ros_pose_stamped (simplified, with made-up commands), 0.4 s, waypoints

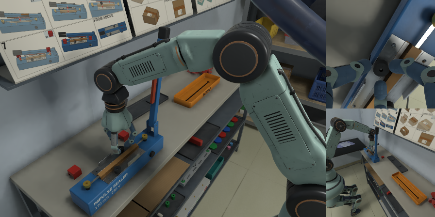R 503 92 933, 0 1 -100, -100 2 0, 28, tips 0 -23 147, 19 11 146, -19 11 147. Base. Camera 50 498 1489, 47 -68 -57, -82 -58 1
pose: {position: {x: 0.5025, y: 0.0924, z: 0.9327}, orientation: {x: -0.700, y: 0.714, z: 0.004, w: 0.000}}
gripper: {position: 0.0277}
thumb: {thumb_x: 0.0000, thumb_y: -0.0225, thumb_z: 0.1466}
index: {index_x: 0.0187, index_y: 0.0106, index_z: 0.1463}
middle: {middle_x: -0.0188, middle_y: 0.0106, middle_z: 0.1468}
base: {forward: 0.0000, left: 0.0000, turn_left: 0.000}

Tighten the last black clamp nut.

pose: {position: {x: 0.5024, y: 0.0923, z: 0.9291}, orientation: {x: -0.702, y: 0.712, z: 0.003, w: 0.000}}
gripper: {position: 0.0187}
thumb: {thumb_x: 0.0000, thumb_y: -0.0175, thumb_z: 0.1466}
index: {index_x: 0.0148, index_y: 0.0086, index_z: 0.1463}
middle: {middle_x: -0.0138, middle_y: 0.0076, middle_z: 0.1468}
